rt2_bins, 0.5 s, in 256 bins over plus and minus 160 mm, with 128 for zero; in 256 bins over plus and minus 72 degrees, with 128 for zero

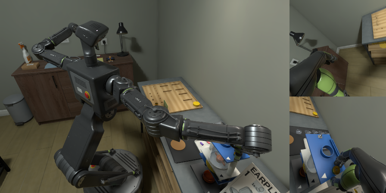R 117 -771 274, 1 3 -100, 100 8 2, 32, tips 14 23 124, 24 70 125, 6 71 125, -10 40 66, -21 39 60. L 311 482 386, 0 0 -100, -100 0 0, 96, tips 15 12 123, 21 -106 124, 4 -106 125, -13 -107 122, -28 -104 102. Base. Camera -415 -793 815, 61 57 -55, 67 -74 -3

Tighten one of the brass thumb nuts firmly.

0 128 128 128 128 129 101 198 129 133 128 128 122 128 128 122 128 128 128 128 128 128 128 128 128 128 128 128 128 0 128 128 128 128 128 128 128 128 128 128 128 128 128 128 128 128 128 128
